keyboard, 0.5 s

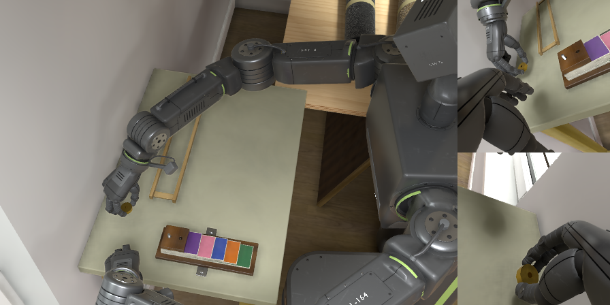R -216 1073 655, 0 100 0, -72 0 -70, 19, tips 13 22 104, 20 53 106, 5 54 105, -8 34 51, -17 33 46. L -171 1029 463, 0 100 7, 17 7 -98, 81, tips 13 10 103, 18 -89 104, 3 -90 105, -11 -90 102, -24 -88 86. Base. Camera 1117, 1 80 60, 100 -1 0

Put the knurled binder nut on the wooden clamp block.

R> d50 r24 s37 q15 x15 thumb 0 2 -1 ring 0 1 -3 little -1 1 -3
